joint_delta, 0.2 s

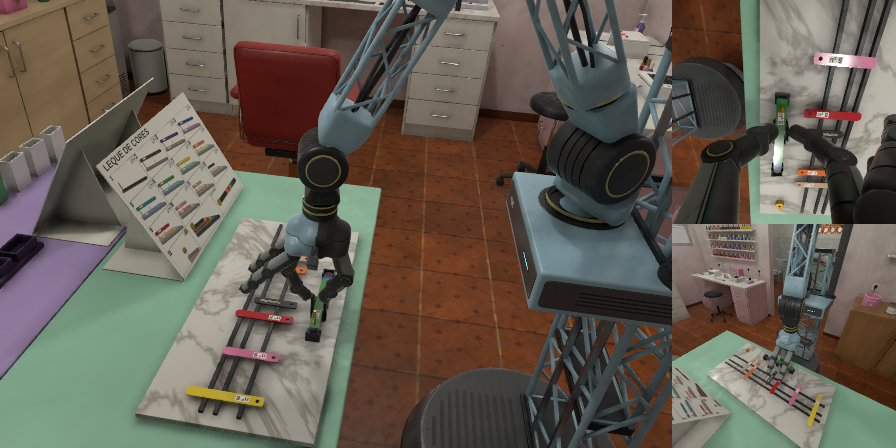R joints -30 28 -10 126 11 26 10, 543 188 108, 1 1 -100, 100 2 1, 13, tips 0 -19 176, 30 125 157, 0 17 178, -30 125 157. Torso joints 517. Camera 421 944 778, 10 -82 -56, -99 -15 5

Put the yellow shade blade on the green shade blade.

R498504518475473523459501t500500500i500500500m500500500r500500501
